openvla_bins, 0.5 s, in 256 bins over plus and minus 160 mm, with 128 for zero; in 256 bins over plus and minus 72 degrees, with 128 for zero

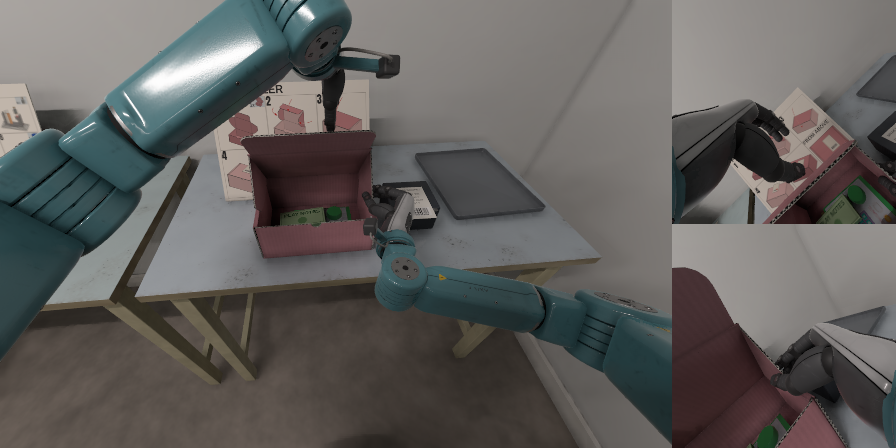R 76 -66 552, -52 -46 72, 82 -50 28, 3, tips 14 36 124, 21 54 127, 4 52 126. L -8 -196 451, 1 45 89, -3 89 -45, 50, tips 15 -14 125, 21 -79 125, 4 -79 125. Base. Head -6 46. Camera 491, 0 -70 -72

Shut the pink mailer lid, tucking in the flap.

128 128 128 128 128 128 0 128 128 128 128 128 128 128 128 128 130 158 126 130 128 127 133 128 128 128 128 128 128 128 128 128 128 128 128 128 128
